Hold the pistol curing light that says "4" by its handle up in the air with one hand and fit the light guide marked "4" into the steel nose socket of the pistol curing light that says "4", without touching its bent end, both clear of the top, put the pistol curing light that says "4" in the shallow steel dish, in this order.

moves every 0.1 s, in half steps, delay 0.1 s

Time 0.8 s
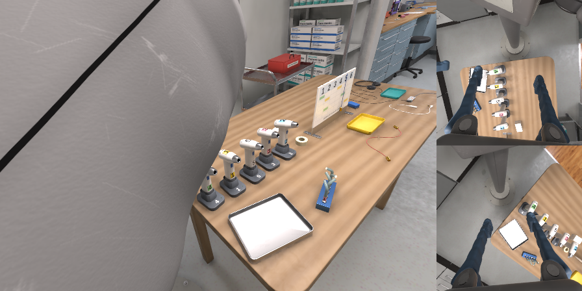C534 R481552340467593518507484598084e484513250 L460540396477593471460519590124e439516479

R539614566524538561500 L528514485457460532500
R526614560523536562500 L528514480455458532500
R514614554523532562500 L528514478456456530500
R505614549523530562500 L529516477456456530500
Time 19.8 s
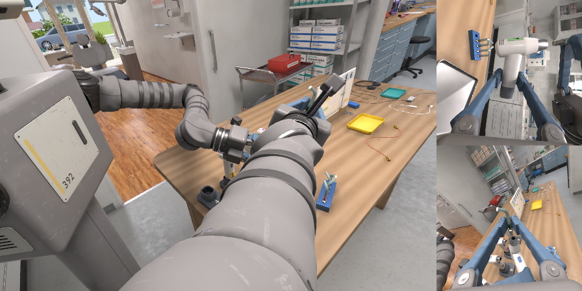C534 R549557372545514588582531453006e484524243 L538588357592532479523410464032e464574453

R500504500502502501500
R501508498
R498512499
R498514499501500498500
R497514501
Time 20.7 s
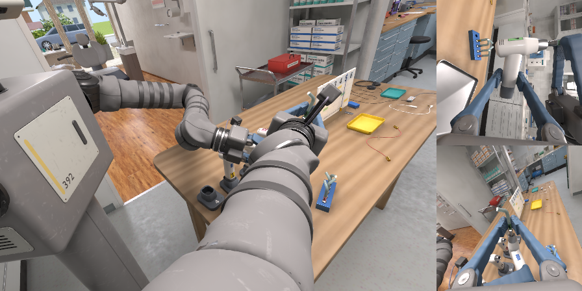C534 R549560372546513588582531452006e484526243 L538588357592532479523410464032e464574453

R496510503499500502500
R496510503 L500498500501502498500
hold
hold
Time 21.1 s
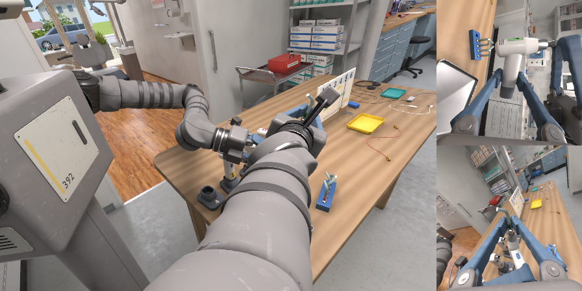C534 R548561372546513588582532452006e484527243 L538588357592532478523409464032e464574453

L501498498503500499500
hold
hold
hold
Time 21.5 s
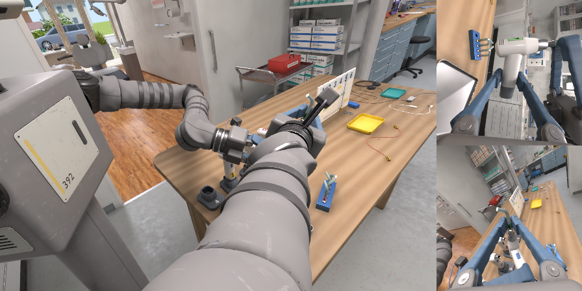C534 R548561372546514588582532452006e484526243 L538588357592532479523409464032e464574453

R497508501
R495514502
R494518504497498501500 L500496500505502498500
R494522504496498503500
R494522504494498504500 L502496501
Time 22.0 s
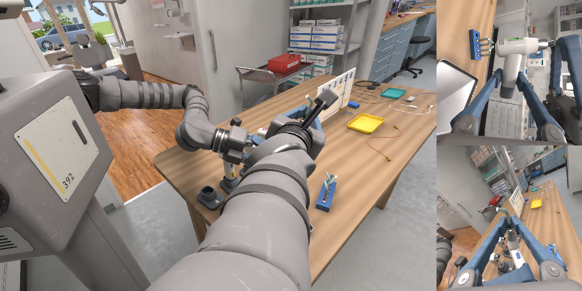C534 R548562372546514588582531452006e484527243 L537588357592532479523409464032e464575453

R492524503494498504500 L502494501505502498500
R492526503491496505500 L502494501506502496500
R492526503
R492526503
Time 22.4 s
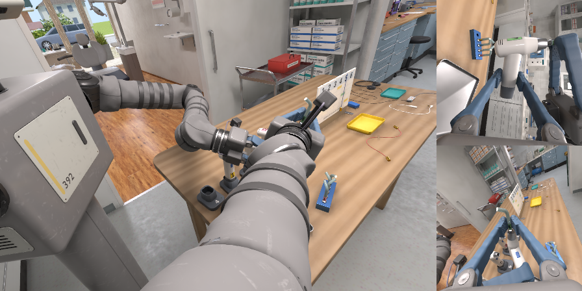C534 R548564372545516588582531452006e485526244 L537589357592533478523410464032e464575453

R492526503494498504500
hold
L505484503507502495500
hold
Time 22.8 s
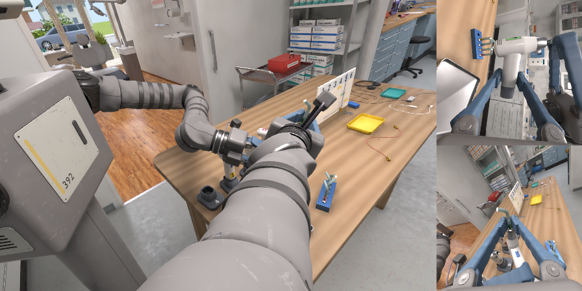C534 R547565373544518588582530452006e485526244 L537590357592533478524410464032e464575453

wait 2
R494516499
R494514499 L504488502
R496508500499500502500 L502494501504500497500
R500502500500500500500 L502496501501500498500
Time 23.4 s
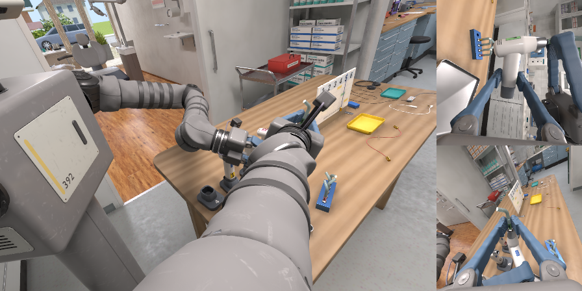C534 R547565373544519588582530452006e485525244 L537589357592533478523410463032e464574453

R502496501e500490504 L500498500
R502494501e500490504 L500500500500502500500
hold
hold
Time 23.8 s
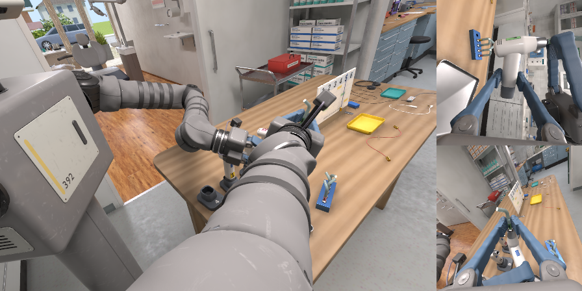C534 R547565373544519588582531452006e485524245 L537589357592532478523410463032e464575453

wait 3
R500500500
R500502500500500500525
R499504502
hold
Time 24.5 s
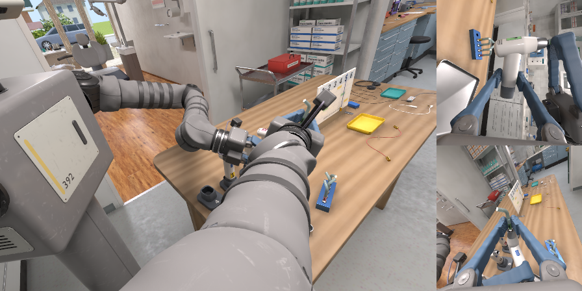C534 R547565373544519588582530452006e485524245 L537589357592532477523410463032e464574454

hold
hold
hold
R499500497
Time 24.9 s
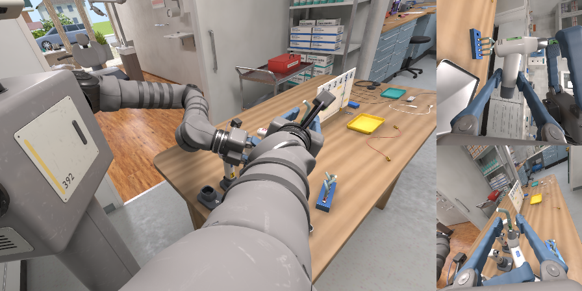C534 R547565373544519588582530452032e485524245 L537589357592533477523410463032e464575454

R491498482
R482496460
R483494429
R491492409 L498500499499498502500
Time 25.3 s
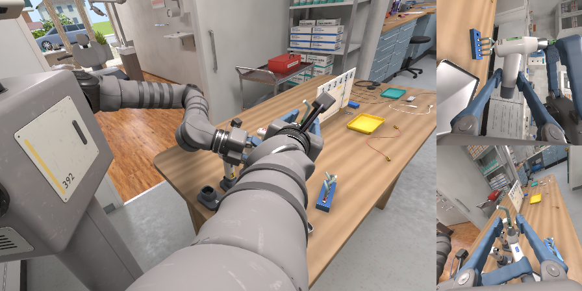C534 R545565369544519588582531452032e483524242 L537589357592532477523410463032e464574454

R519492393 L492510494498492513500
R542492387 L484520488498486526500
R550496398 L470536479499478544500e535508437
R543498417 L461548474496472558500e543506417
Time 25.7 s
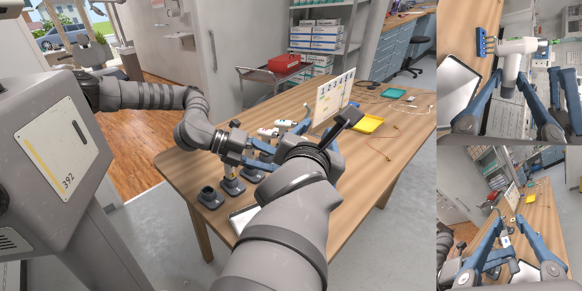C534 R549564352544519588582530452032e476535227 L535591356590540481532412466032e465575451

R524498452503500499500 L451554469496468567500e547500405
L447556467496468572500e545492404
L443556466495468573500e544476410
R501498498 L442556465495466573500
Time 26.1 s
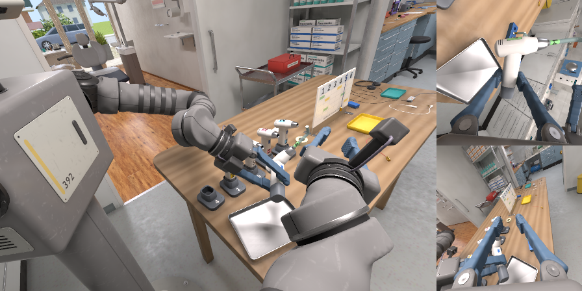C534 R553564343544518588582531452032e471549222 L528601351570571493568431478032e472576437

R500498500 L443558463495466573500
L442560460495466573500
L442560460495466573500
L443560461494468571500
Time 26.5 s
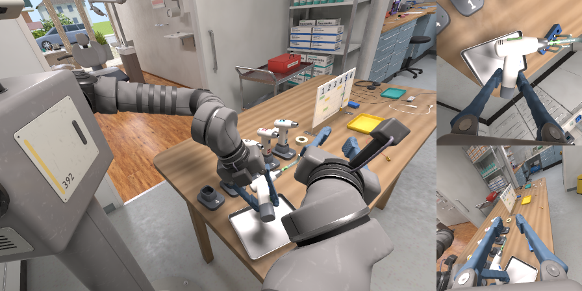C534 R553563343544518588582531452032e471549222 L518611344534594501594466496032e478570424

L452564465495474560500e506510452
L466566474497480543500e496530462
L480560486497488525500
L490546493
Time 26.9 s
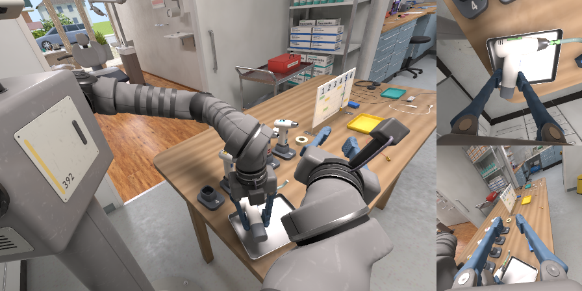C534 R553563343544518588582531452032e471549222 L510622339501600501599499511032e480570415

L496528498
hold
hold
hold
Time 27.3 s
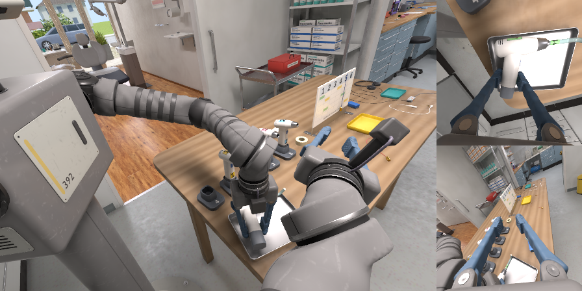C534 R553563343544518588582531452032e471549222 L510627338498600500599502513032e479574414

L500512500502498501500
L500522500502496501500
L500530500
L500526500500496500500
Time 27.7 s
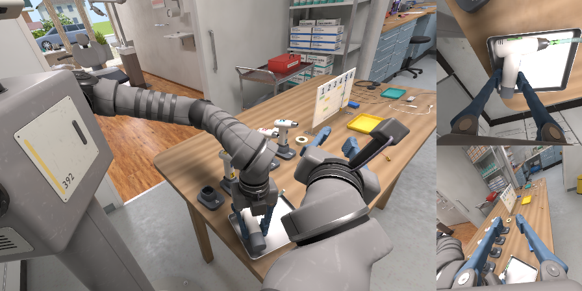C534 R553563343544518588582531452032e471549222 L510630338498600501599502514032e479575414

L502518501
L502510501500498500510
L500504500500498500508
hold
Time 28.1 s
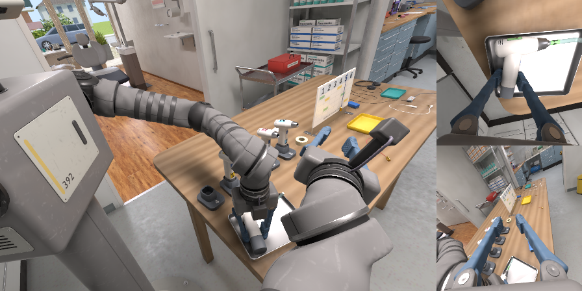C534 R553563343544518588582531452032e471549222 L510633338498600501599502516032e478578414

L500502500
hold
hold
hold
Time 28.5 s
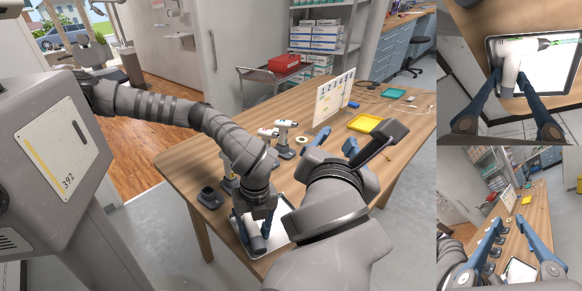C534 R553563343544518588582531452032e471549222 L510633338498600501599502516040e478578414

hold
L500486500
L500468500
L502440501
L503416499e519442503
